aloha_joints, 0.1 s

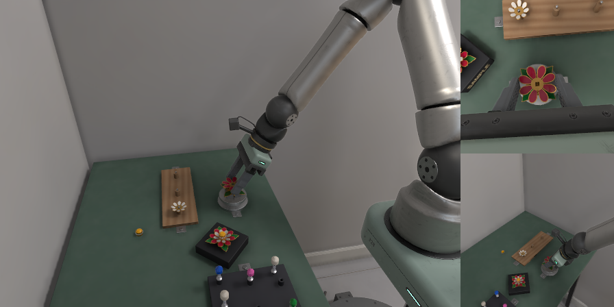R joints 93 34 57 135 -72 6 -157, 412 -244 66, 52 0 -86, 1 -100 0, 54. Torso joints 411. Camera 550 404 566, -17 -83 -53, -98 19 0
[1.619, 0.600, 0.994, 2.349, -1.255, 0.112, -2.733, 0.49, 0.411]

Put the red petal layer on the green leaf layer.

[1.614, 0.599, 0.982, 2.350, -1.260, 0.099, -2.728, 0.45, 0.411]
